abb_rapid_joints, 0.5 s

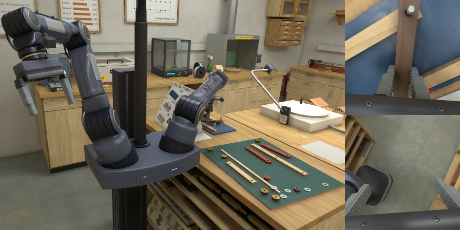R joints 25 -25 -7 95 2 89 -66, 253 -389 441, 35 20 -91, 50 -86 0, 110. L joints 124 59 -28 45 41 69 -92, -344 644 36, 1 0 -100, 83 -56 1, 25. Torso joints 589. Base. Camera 1020 -486 675, -80 50 -33, 51 86 4
T_ROB_R: MoveAbsJ [25.3,-25.2,-7.3,94.8,1.9,88.8,-66.1], vmax, fine, tool0;
T_ROB_R: g_MoveTo 110.0;
T_ROB_L: MoveAbsJ [123.6,58.6,-27.8,45.1,41.4,69.3,-91.8], vmax, fine, tool0;
T_ROB_L: g_MoveTo 24.8;
Set_torso [588.9];
Set_base [0.0,0.0,0.0];

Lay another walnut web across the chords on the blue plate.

T_ROB_L: MoveAbsJ [123.5,58.8,-27.8,45.2,41.4,69.0,-91.8], vmax, fine, tool0;
T_ROB_L: g_MoveTo 35.8;
Set_base [0.0,-0.1,0.0];
